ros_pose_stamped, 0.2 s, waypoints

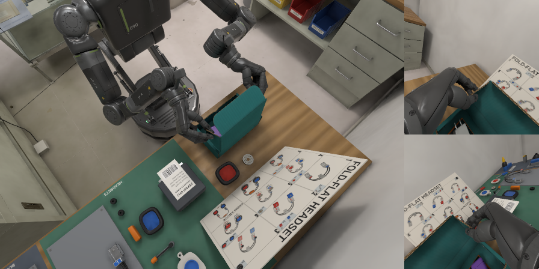R 624 -106 956, 78 45 -43, 50 -87 0, 0, tips 17 39 125, 24 55 127, 7 53 124, -10 41 58, -21 40 52. L 625 108 956, 79 -44 -43, -49 -87 0, 0, tips 17 -38 124, 26 -53 127, 6 -51 124, -10 -40 59, -21 -39 53. Base. Camera 799 -266 1581, -28 21 -94, 64 77 -2
right_pose: {position: {x: 0.6244, y: -0.1057, z: 0.9559}, orientation: {x: -0.817, y: -0.218, z: -0.516, w: 0.138}}
right_gripper: {position: 0.0000}
right_thumb: {thumb_x: 0.0166, thumb_y: 0.0394, thumb_z: 0.1245}
right_index: {index_x: 0.0244, index_y: 0.0547, index_z: 0.1265}
right_middle: {middle_x: 0.0066, middle_y: 0.0529, middle_z: 0.1242}
right_ring: {ring_x: -0.0096, ring_y: 0.0408, ring_z: 0.0577}
right_little: {little_x: -0.0212, little_y: 0.0401, little_z: 0.0525}
left_pose: {position: {x: 0.6249, y: 0.1085, z: 0.9557}, orientation: {x: 0.818, y: -0.216, z: 0.516, w: 0.135}}
left_gripper: {position: 0.0000}
left_thumb: {thumb_x: 0.0167, thumb_y: -0.0375, thumb_z: 0.1242}
left_index: {index_x: 0.0256, index_y: -0.0534, index_z: 0.1267}
left_middle: {middle_x: 0.0060, middle_y: -0.0513, middle_z: 0.1242}
left_ring: {ring_x: -0.0096, ring_y: -0.0396, ring_z: 0.0586}
left_little: {little_x: -0.0211, little_y: -0.0394, little_z: 0.0531}
base: {forward: 0.0000, left: 0.0000, turn_left: 0.000}

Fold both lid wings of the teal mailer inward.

right_pose: {position: {x: 0.6067, y: -0.0930, z: 0.9421}, orientation: {x: -0.801, y: -0.207, z: -0.544, w: 0.140}}
right_thumb: {thumb_x: 0.0169, thumb_y: 0.0520, thumb_z: 0.1195}
right_index: {index_x: 0.0224, index_y: 0.0454, index_z: 0.1225}
right_middle: {middle_x: 0.0056, middle_y: 0.0492, middle_z: 0.1223}
right_ring: {ring_x: -0.0106, ring_y: 0.0417, ring_z: 0.0568}
right_little: {little_x: -0.0210, little_y: 0.0406, little_z: 0.0517}
left_pose: {position: {x: 0.6067, y: 0.0951, z: 0.9415}, orientation: {x: 0.802, y: -0.204, z: 0.544, w: 0.139}}
left_thumb: {thumb_x: 0.0177, thumb_y: -0.0500, thumb_z: 0.1198}
left_index: {index_x: 0.0221, index_y: -0.0431, index_z: 0.1233}
left_middle: {middle_x: 0.0060, middle_y: -0.0486, middle_z: 0.1223}
left_ring: {ring_x: -0.0097, ring_y: -0.0402, ring_z: 0.0576}
left_little: {little_x: -0.0210, little_y: -0.0404, little_z: 0.0514}
base: {forward: 0.0002, left: -0.0002, turn_left: 0.000}
